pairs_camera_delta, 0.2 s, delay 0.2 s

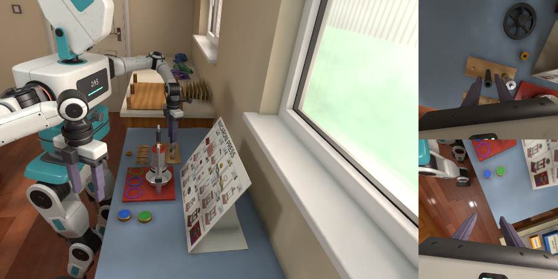R -335 145 737, -9 87 49, 93 25 -28, 68. L -193 -15 1386, -9 87 49, 55 46 -70, 38. Base. Camera 786, 9 -87 -49

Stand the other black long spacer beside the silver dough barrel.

R: position x=+0 y=+0 z=+0 | L: position x=+0 y=+2 z=+2 rotation rx=+0.0 ry=+0.0 rz=-0.1 grip=-38 | base forward=+0 left=+0 turn_left=+0.0
